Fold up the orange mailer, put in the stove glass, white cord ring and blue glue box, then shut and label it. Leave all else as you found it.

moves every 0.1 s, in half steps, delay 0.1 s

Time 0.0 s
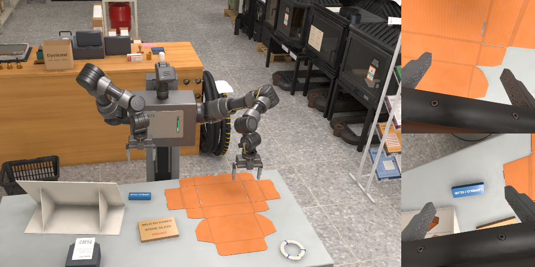C531 R443786657500600500599500512110e388685672 L571796637500600500599500512110e593712694

hold
R500498500 L500498500
R500492500e500492500 L500492500e500492500
R500482500e500482500 L500482500e500482500
R500474500e501474498 L500472500e500472500
R499468502e501466498 L499466502e500466500
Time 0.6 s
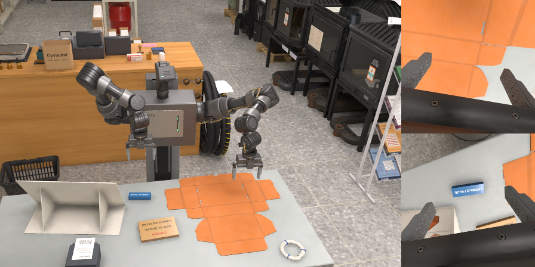C531 R443784656500600500599500512110e388682672 L571793637500600500599500512110e593709694

R499460502e500460500 L499460502e500460500
R500450500e498454503 L500452500e499454502
R500444500e496452507 L500444500e496450502
R500450500e498454503 L500448500e499454502
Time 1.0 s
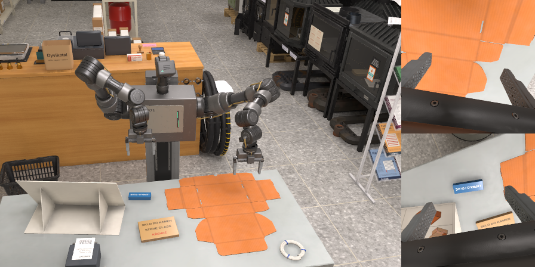C531 R443775656500600500599500512110e387673673 L571784637500600500599500512110e593700694

R499454502e499456502 L500454500e500456500
R500456500e500456500 L500458500e500456500
R500456500e500456500 L500456500e500456500
R500456500e500456500 L500454500e500456500
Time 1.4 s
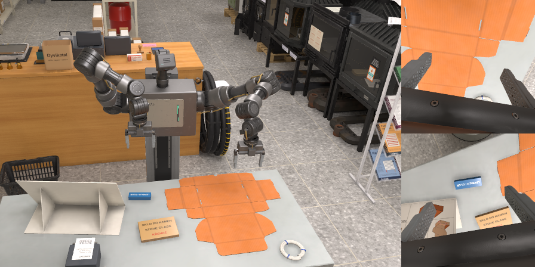C531 R443765657500600500599500512110e387664673 L571775637500600500599500512110e593691694

R500458500e501456498 L500456500e500456500
R500456500e500456500 L499458502e500456500
R500458500e500456500 L499458502e500458500
R500458500e500458500 L500458500e501458498
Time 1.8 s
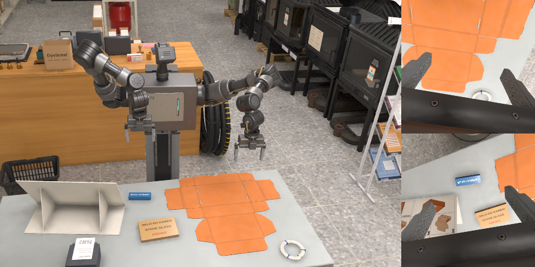C531 R443756657500600500599500512110e387655673 L571765637500600500599500512110e593682694

R500456500e500458500 L500456500e500458500
R500456500e498458499 L500456500e500456500
R498458499e500458500 L498458499e500458500
R497460501e500458500 L498460499e501458498
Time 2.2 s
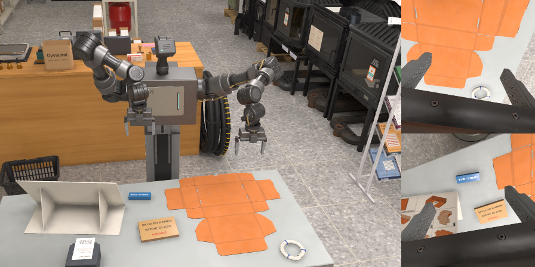C531 R443747657500600500599500512110e387646673 L571757637500600500599500512110e593673694

R500456500e500456500 L500456500e500456500
R500456500e500456500 L500456500e500456500
R500458500e501456498 L500456500e500456500
R499458502e501456498 L499458502e500456500
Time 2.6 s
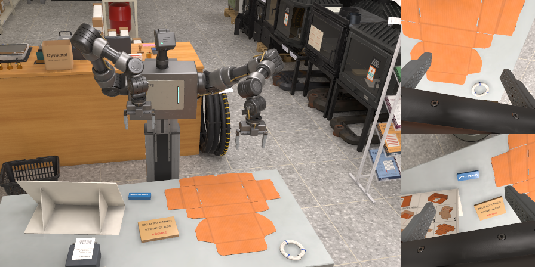C531 R443738656500600500599500512110e387637673 L571748637500600500599500512110e593664694

R499456502e500456500 L500456500e500456500
R500454500e499456502 L500454500e500456500
R500456500e500458500 L500456500e500458500
R500458500e500458500 L500456500e500458500
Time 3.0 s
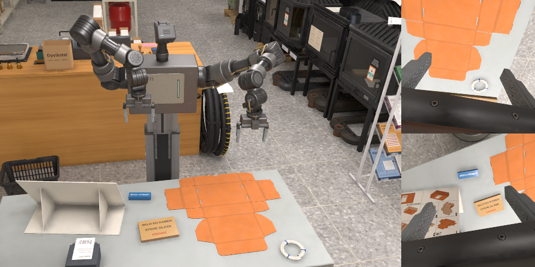C531 R443729656500600500599500512110e387628673 L571739637500600500599500512110e593655694

R500460500e501458498 L500460500e500458500
R500456500e500456500 L500456500e500456500
R500456500e500456500 L499458502e500456500
R500456500e500456500 L499456502e500456500
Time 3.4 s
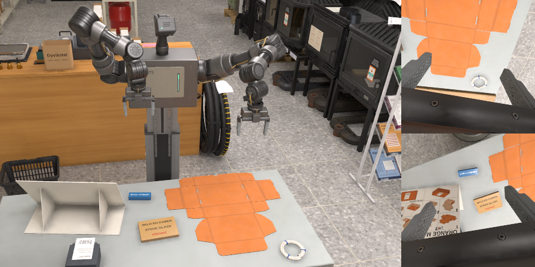C531 R443721656500600500599500512110e387620673 L571730637500600500599500512110e593647694

R499456502e500456500 L500456500e500456500
R499460502e501458498 L500458500e501458498
R500466500e503460495 L500466500e504462498
R500474500e504468493 L500474500e504470498
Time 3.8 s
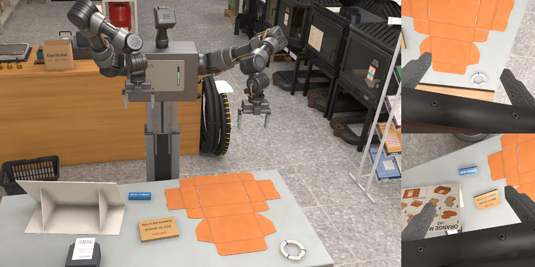C531 R443712657500600500599500512110e387611672 L571722637500600500599500512110e593638694

R500484500e502480497 L500484500e503480499
hold
hold
hold
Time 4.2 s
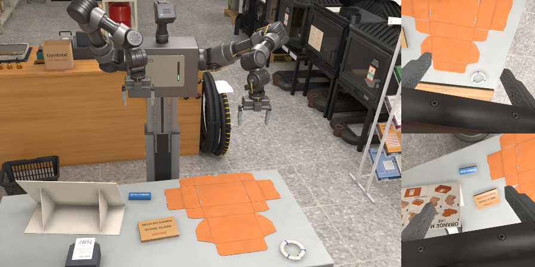C531 R443710657500600500599500512110e388608672 L571719637500600500599500512110e593636694

hold
hold
R500498500 L500498500 B500500496
B501500489
B502500479
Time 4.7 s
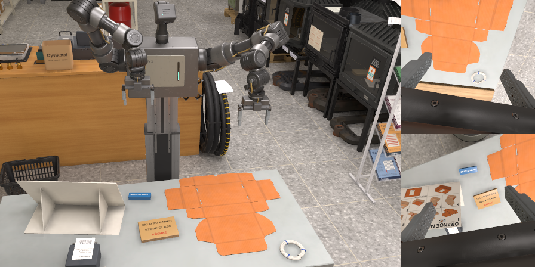C531 R442709657500600500599500511110e387608673 L570719636500600500599500511110e593636692

L497498498 B503500470
B504500461
R494500499 L495498497 B504500453
B505500445
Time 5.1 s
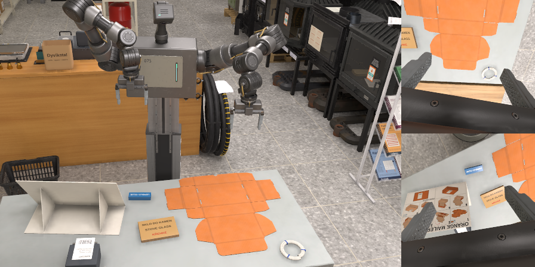C531 R432709658500600500600500500110e379608680 L557719623500600500600500500110e585636677

L497500501 B505500439
L497500501 B506500433
B506500428
B507499421
